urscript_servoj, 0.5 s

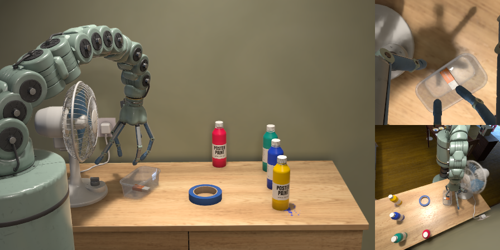R joints 67 24 -14 10 19 22 87, 459 -395 944, 10 10 -99, -70 -70 -14, 65, tips 0 -39 191, 133 -43 171, 23 31 191, -23 31 191, -134 -44 169. Torso joints 260. Camera -1261 -58 1654, 90 -29 -32, -31 -95 -2
servoj([1.1654, 0.4113, -0.2484, 0.1798, 0.3284, 0.3855, 1.5249])
rq_move(164)
set_thumb([0.000, -0.039, 0.191])
set_index([0.133, -0.043, 0.171])
set_middle([0.023, 0.031, 0.191])
set_ring([-0.023, 0.031, 0.191])
set_little([-0.134, -0.044, 0.169])
set_torso([0.260])

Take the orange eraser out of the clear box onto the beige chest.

servoj([1.1710, 0.4054, -0.2525, 0.1809, 0.3383, 0.3883, 1.5241])
set_index([0.139, -0.046, 0.164])
set_middle([0.023, 0.031, 0.192])
set_ring([-0.023, 0.032, 0.191])
set_little([-0.140, -0.045, 0.164])
set_torso([0.217])
